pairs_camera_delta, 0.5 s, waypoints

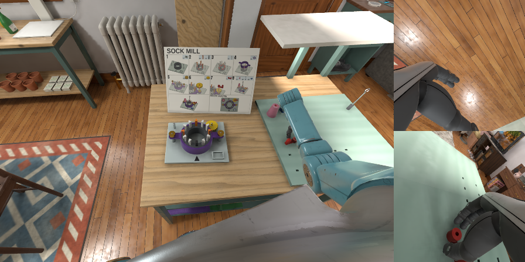R 430 32 734, 0 59 81, 90 35 -26, 40, tips 15 20 124, 21 74 125, 4 75 125. L -248 861 347, 15 92 -36, 18 -39 -90, 96, tips 15 12 123, 21 -106 124, 4 -106 125. Base. Head -21 54. Camera 1427, 0 -59 -81

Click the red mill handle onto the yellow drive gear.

R: position x=+0 y=+0 z=+0 rotation rx=+0.1 ry=+0.0 rz=+0.0 grip=-14 thumb thumb_x=+0 thumb_y=+8 thumb_z=+0 index index_x=+0 index_y=-8 index_z=+0 middle middle_x=+0 middle_y=-7 middle_z=+0 | base forward=+0 left=+0 turn_left=+0.0
